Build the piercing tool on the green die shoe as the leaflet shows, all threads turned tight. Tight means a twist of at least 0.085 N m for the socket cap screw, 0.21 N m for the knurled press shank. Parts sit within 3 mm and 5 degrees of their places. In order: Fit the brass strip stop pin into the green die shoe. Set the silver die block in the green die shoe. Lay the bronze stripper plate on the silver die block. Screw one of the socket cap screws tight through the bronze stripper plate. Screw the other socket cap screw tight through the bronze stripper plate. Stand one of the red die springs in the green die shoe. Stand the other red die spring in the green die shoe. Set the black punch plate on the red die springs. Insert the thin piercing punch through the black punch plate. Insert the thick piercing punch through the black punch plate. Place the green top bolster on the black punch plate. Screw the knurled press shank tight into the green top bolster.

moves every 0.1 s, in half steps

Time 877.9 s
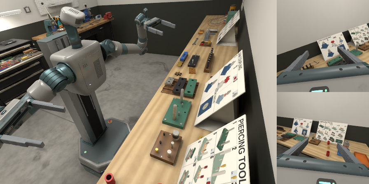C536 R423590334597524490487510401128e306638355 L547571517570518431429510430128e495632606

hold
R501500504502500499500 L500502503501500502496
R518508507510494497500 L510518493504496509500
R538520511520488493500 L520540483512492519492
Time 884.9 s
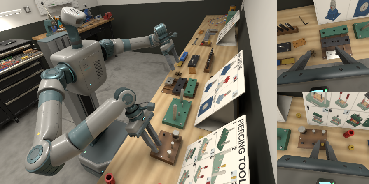C536 R509645342541588475449500414024e411613320 L557627493539590480455500411110e524607581

R497540500
hold
hold
R500500500500500500476
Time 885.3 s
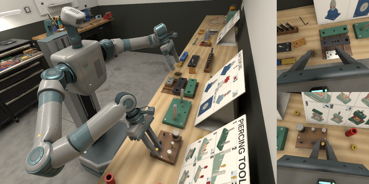C536 R509649342541588475449500414024e410616320 L557627493539590480455500411110e524607581

hold
hold
R498498501
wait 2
R498476501
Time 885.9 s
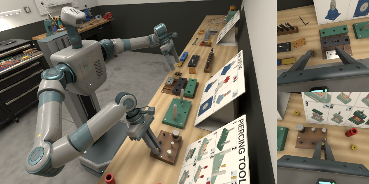C536 R509649342541588475449500414012e410616320 L557627493539590480455500411110e524607581

R498454501
R501430504
R506418511500498500500
R524410535499494498500
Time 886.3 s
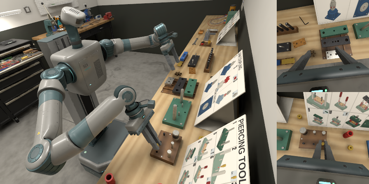C536 R510639343541588475449500414012e412612320 L557627493539590480455500411110e524607581

R543406560500488500500
R560402583500484500500e594432532
R570404595500480500500e595416536
R574408602499478498500e598416544
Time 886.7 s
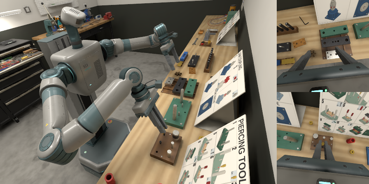C536 R519625355543588479456500410012e425603324 L557627493539590480455500411110e524607581

R578414606499478498500
R582428611500476500500 L496498501
R587442615500476500500
R589468621500474500500
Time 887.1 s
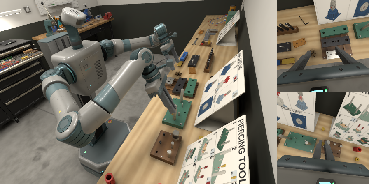C536 R531615371545588484467499405012e440593332 L557627494539590480455500411110e524607581

R590492622500474497500
R590514622500474497500
R588532619500474497500
R582556611502476499500
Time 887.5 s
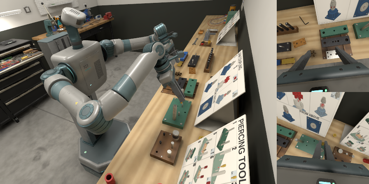C536 R545617390547588490480499402012e454592344 L557627494539590480455500411110e524607581

R571578597502480499500
R550600570502486499500
R529614541
R510616517
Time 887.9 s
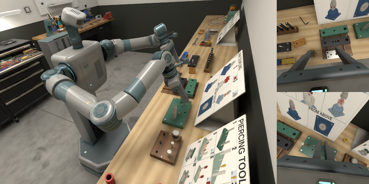C536 R554632400547588494488500401012e461599352 L557628494539590480455500411110e524607581

R500602507
R497570502
hold
R497514500
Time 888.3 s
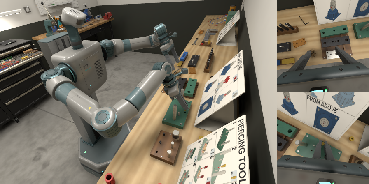C536 R554643401548588494488500401012e460607351 L557627494539590480455500411110e524607581

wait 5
R496496498
hold
hold
R496502495
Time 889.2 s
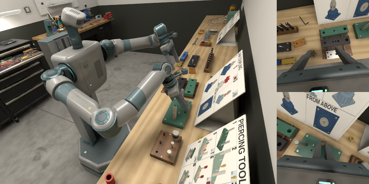C536 R554643401548588494488500401012e460608351 L557627494539590480455500411110e524607581

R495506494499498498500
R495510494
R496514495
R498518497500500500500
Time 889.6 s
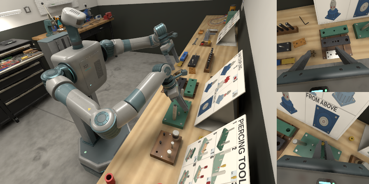C536 R553644400548587494489500401012e459609350 L557627494539590480455500411110e524607581

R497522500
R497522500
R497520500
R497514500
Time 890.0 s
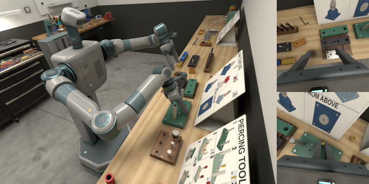C536 R553648400548588494489500401012e458611350 L557627494539590480455500411110e524607581

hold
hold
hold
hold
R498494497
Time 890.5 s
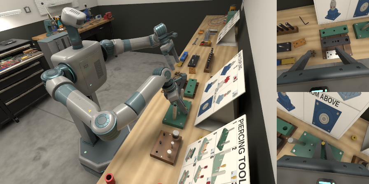C536 R553649400548588494489500401012e458611350 L557627494539590480455500411110e524607581

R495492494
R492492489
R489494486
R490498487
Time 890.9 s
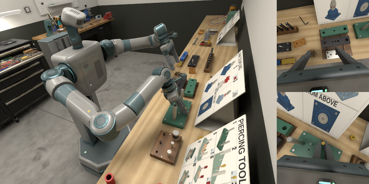C536 R553648398548588494489500401012e458611349 L557627494539590480455500411110e524607581

R494502492
hold
R496502498500500500510
R496500498500500500509
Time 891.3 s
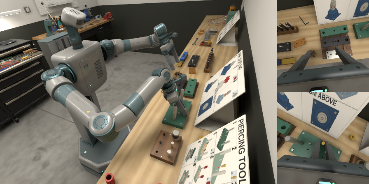C536 R552649398548588494489500401022e457611349 L557627494539590480455500411110e524607581

hold
hold
R497496500
R497490500
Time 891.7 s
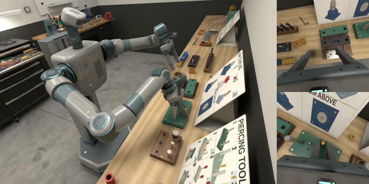C536 R552649398548588494489500401021e457611349 L557627494539590480455500411110e524607581

R497482500
R497476500
R497474500
R497478500
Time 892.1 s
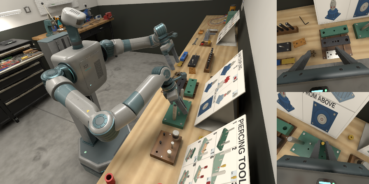C536 R552646398548588494489500401021e457610349 L557627494539590480455500411110e524607581

hold
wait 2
R499498498
hold
hold
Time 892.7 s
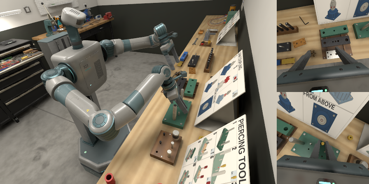C536 R552645398548588494489500401021e457609349 L557627494539590480455500411110e524607581

R497498500500500500479
hold
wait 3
R498494501
R501492504
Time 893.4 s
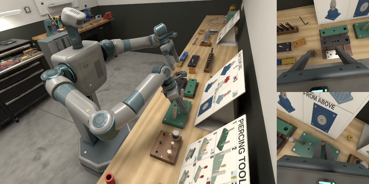C536 R552645398548588494489500401012e457609349 L557627494539590480455500411110e524607581

R504492512
R505494516
R504496515
hold
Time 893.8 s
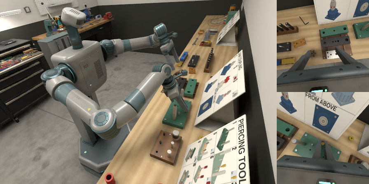C536 R553644400548588494489500401012e459608350 L557627494539590480455500411110e524607581

hold
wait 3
R499498498
R499504498
R499508498
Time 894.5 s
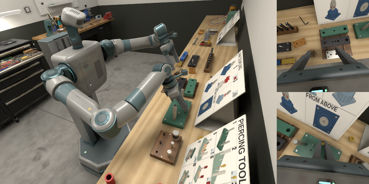C536 R554644400548588494489500401012e459608351 L557627494539590480455500411110e524607581

R497516500
R497520500
R497522500
R497520500
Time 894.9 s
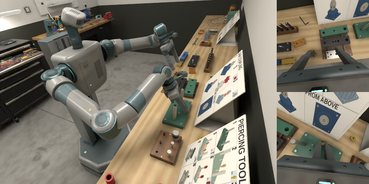C536 R554647400548588494489500401012e459610351 L557627494539590480455500411110e524607581

hold
R497506500
hold
hold
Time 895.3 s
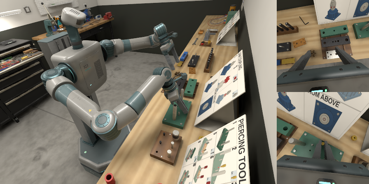C536 R554649400548588494489500401012e459611351 L557627494539590480455500411110e524607581

hold
R497500500500502500511
hold
hold
hold
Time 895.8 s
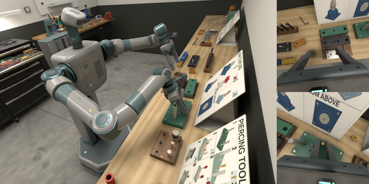C536 R554649400548588494488499401023e459611351 L557628494539590480455500411110e524607581

hold
hold
R497466500 L480512480499500496500e502488499
R497432500 L461530462498500494500e506492491
R497394500 L442548443496500491500
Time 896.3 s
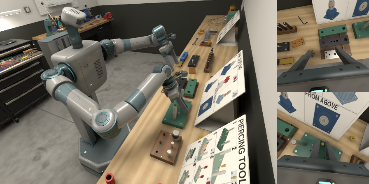C536 R554644400548588494488499401023e459609351 L554630491540589480455500411110e524606581

R496374498 L435560437494500489500
R494362495500498500500 L445570447
R486362488500494500500 L461570462495502494500
R464388462500486503500 L478554481
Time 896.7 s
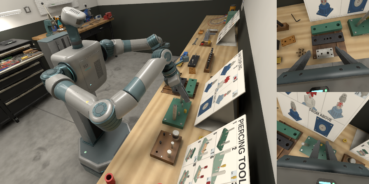C536 R553625399548588494489499401023e461598351 L547640483544587477455500411110e526610577

R439420436498476504500
R420460410499470506500
R406488396499464506500 L495502496500500500500
R402508391499462508500
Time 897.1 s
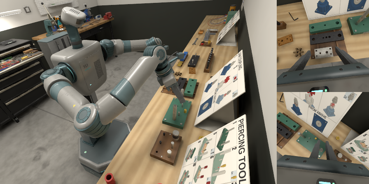C536 R542618386546589501505499400023e451594342 L546643483545586477454500411110e525613577

R400514390499462508500
R401518392499462508500
R400516390499462508500
R400516390499460508500 L497498500
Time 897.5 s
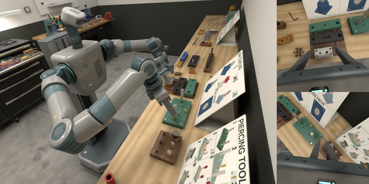C536 R527621370541591509525498403023e435597329 L546643483544586477454499411110e525613577

R398518389497460510500
R400516390497460510500
R400518390496462508500
R398516392498462507500
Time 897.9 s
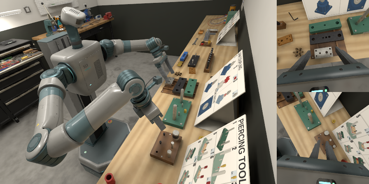C536 R512623353535592515544498410023e419599321 L546643482544586477454500411110e525613577

R399516393498462507500
R409514403499466508500
R423512418498470507500
R448508444499480506500
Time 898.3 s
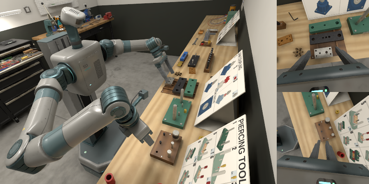C536 R499626339529594520559500419023e405601317 L546643482544586477454500411110e525613577

hold
hold
hold
hold
hold
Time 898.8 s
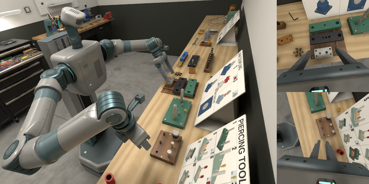C536 R497626336527594521562500421023e403601316 L546643482544587477454500411110e525613577

hold
hold
R500498503
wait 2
R500498503 L498516501
L500534503500500500497
L500548503
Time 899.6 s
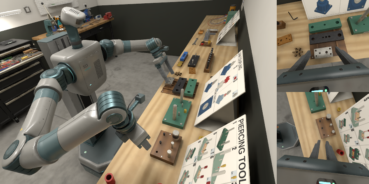C536 R497626336527594521562500421023e403601316 L546645482544587477454500411107e525614578

L500546503
L498534501
L498518501
hold
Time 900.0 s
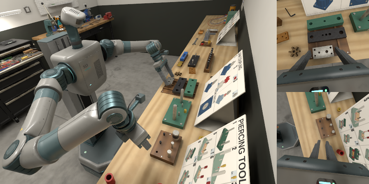C536 R497626336527594521562500421023e403601316 L546651482544587477454500411107e523617579

L500502503500498500460
L498500501500500500460
L498498501500500500460
L498498501502500499490
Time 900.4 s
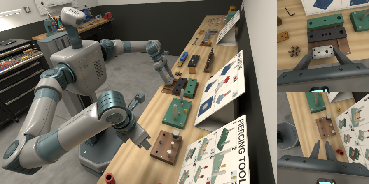C536 R497626336527594521562500421023e403601316 L546651482544587477454500411090e523617579

L498498501502500499490
L498498501500500500490
hold
hold
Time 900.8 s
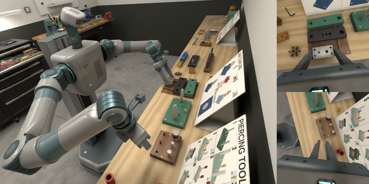C536 R497626336527594521562500421023e403601316 L546651482544587477454500411090e523617579

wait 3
L498470497
L496444488
L487434452e539472428
L473440415e554466392
